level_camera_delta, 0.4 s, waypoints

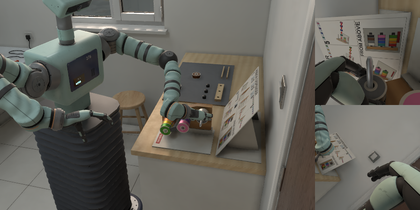R -213 536 766, 48 87 14, 83 -50 24, 81, tips 13 -10 103, 18 89 104, 3 90 105. L 163 746 1137, 27 62 73, -96 11 26, 55, tips 13 -10 105, 17 -79 107, 4 -76 106. Base. Camera 875, -2 51 86, 100 5 0

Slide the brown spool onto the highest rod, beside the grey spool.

R500500500500500500500t500500500i500500500m500500500 L499495495500500500502t500501500i500499500m500499500 B500500500
